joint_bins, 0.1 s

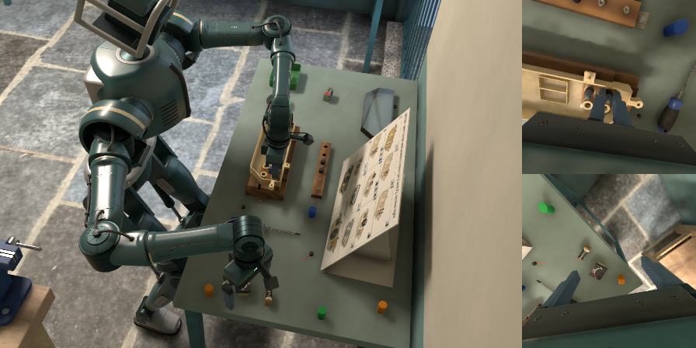R joints 84 75 -76 92 -91 99 -134, 438 -453 145, 0 1 -100, -49 -87 -1, 110. L joints 97 12 -106 95 -84 75 -99, 421 -12 66, 0 -1 -100, 0 -100 1, 13. Torso joints 378. Base. Camera 579 -1102 1256, -12 66 -74, 98 21 3

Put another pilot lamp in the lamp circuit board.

128 128 128 128 128 128 128 255 127 128 128 127 127 127 128 1 128 128 128 128
